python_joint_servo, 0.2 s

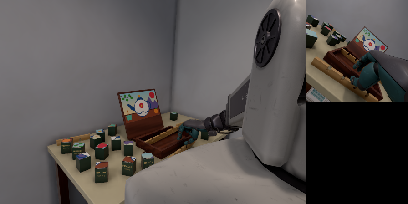R joints 35 64 45 71 -58 -103, 585 -166 54, 35 22 -91, 79 45 41, 22, tips 15 29 122, 24 66 123, 6 66 123, -8 32 78, -18 32 70. Torso joints 690. Base. Camera -21 249 390, 90 -38 -22, -38 -92 4
arm.servo_j([0.616, 1.121, 0.045, 1.238, -1.010, -1.799])
arm.gripper.move(0.022)
arm.move_thumb(0.015, 0.029, 0.122)
arm.move_index(0.024, 0.066, 0.123)
arm.move_middle(0.006, 0.066, 0.123)
arm.move_ring(-0.008, 0.032, 0.078)
arm.move_little(-0.018, 0.032, 0.070)
torso.move(0.690)
base.move(0.000, 0.000, 0.000)

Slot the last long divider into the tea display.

arm.servo_j([0.620, 1.111, 0.045, 1.242, -1.010, -1.811])
arm.move_thumb(0.015, 0.030, 0.122)
arm.move_ring(-0.008, 0.032, 0.077)
